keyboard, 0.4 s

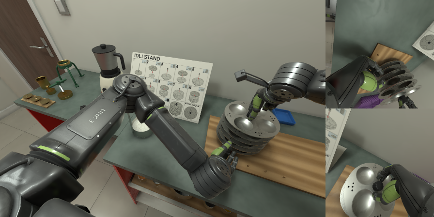R 334 358 357, 1 100 0, 56 0 83, 40, tips 15 20 124, 24 74 125, 7 75 125, -10 40 66, -21 39 60. L 229 428 259, 71 4 71, 3 -100 3, 13, tips 15 -33 124, 21 -61 125, 4 -61 125, -13 -61 121, -28 -63 110. Base. Camera 542, 0 68 73, 100 0 0

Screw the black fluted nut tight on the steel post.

R> a1 q38 x1 L> x1
